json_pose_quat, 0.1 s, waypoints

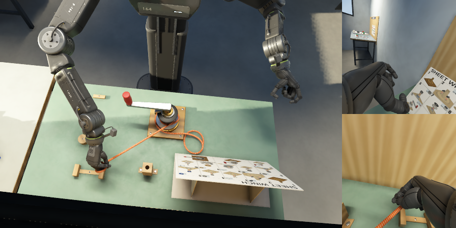R 674 -160 905, 18 40 -90, 95 -32 6, 0, tips 12 42 102, 19 36 103, 5 40 104, -8 36 47, -18 35 43. L 414 470 1081, 79 -22 -57, -26 -96 0, 26, tips 13 -13 90, 14 -66 91, 6 -37 62, -9 -34 55, -19 -34 49. Camera 840 64 1819, -41 0 -91, -9 100 4
{"right": {"position": [0.674, -0.160, 0.905], "rotation": [0.108, -0.787, -0.575, -0.196], "gripper": 0.000, "thumb": [0.012, 0.042, 0.102], "index": [0.019, 0.036, 0.103], "middle": [0.005, 0.040, 0.104], "ring": [-0.008, 0.036, 0.047], "little": [-0.018, 0.035, 0.043]}, "left": {"position": [0.414, 0.470, 1.081], "rotation": [0.061, 0.878, -0.117, 0.460], "gripper": 0.026, "thumb": [0.013, -0.013, 0.090], "index": [0.014, -0.066, 0.091], "middle": [0.006, -0.037, 0.062], "ring": [-0.009, -0.034, 0.055], "little": [-0.019, -0.034, 0.049]}}

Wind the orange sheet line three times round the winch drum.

{"right": {"position": [0.599, -0.254, 0.892], "rotation": [0.163, -0.785, -0.544, -0.249], "thumb": [0.017, 0.069, 0.085], "index": [0.013, 0.023, 0.096], "middle": [0.003, 0.025, 0.095], "ring": [-0.009, 0.036, 0.047], "little": [-0.018, 0.034, 0.043]}, "left": {"thumb": [0.013, -0.013, 0.091], "little": [-0.018, -0.034, 0.048]}}
